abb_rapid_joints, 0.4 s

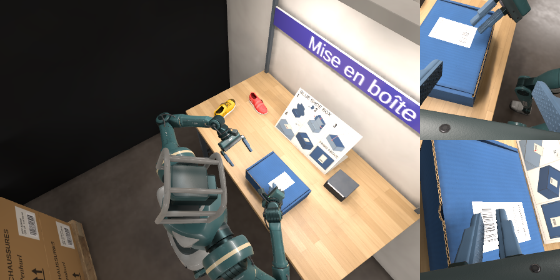R joints 25 37 -46 130 -147 60 -43, 417 -29 156, 54 62 -58, 71 4 70, 16. L joints 26 72 -21 133 -70 60 -38, 348 155 263, 15 -78 -61, -99 -14 -6, 110. Torso joints 422. Base. Camera 27 -309 1352, 19 49 -85, 86 -50 -10
T_ROB_R: MoveAbsJ [24.7,36.9,-46.1,130.5,-146.8,60.1,-43.1], vmax, fine, tool0;
T_ROB_R: g_MoveTo 16.2;
T_ROB_L: MoveAbsJ [25.9,72.1,-20.8,132.7,-70.3,60.3,-38.4], vmax, fine, tool0;
T_ROB_L: g_MoveTo 109.6;
Set_torso [422.2];
Set_base [0.0,0.0,0.0];

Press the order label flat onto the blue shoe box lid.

T_ROB_R: MoveAbsJ [24.5,37.3,-45.8,132.4,-147.0,61.4,-42.1], vmax, fine, tool0;
Set_base [-0.1,0.0,0.0];
